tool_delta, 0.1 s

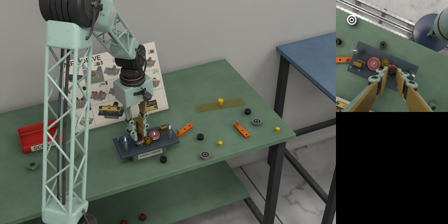R -157 1178 1400, 0 100 0, -80 0 -60, 26. Base. Camera 1298, -2 61 79, 100 4 0

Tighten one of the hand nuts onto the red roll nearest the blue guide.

R500500500500500540474 B500500500
